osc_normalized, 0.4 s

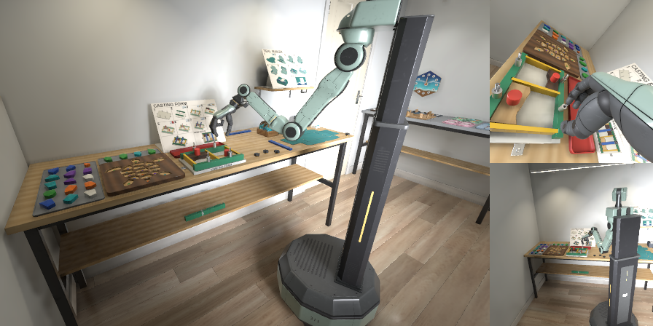R 674 107 125, 4 4 -100, 75 66 5, 40, tips 19 27 149, 31 86 150, 8 86 150, -14 49 79. Base. Camera -40 1166 488, 43 -81 -39, -88 -47 1

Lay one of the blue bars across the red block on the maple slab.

[0.179, -0.575, -0.039, -0.013, 0.009, -0.398, 0.30, 0.000, 0.000, 0.000, 0.000, 0.000, 0.000, 0.000, 0.000, 0.000, 0.000, 0.000, 0.000, 0.000, 0.000, 0.000]
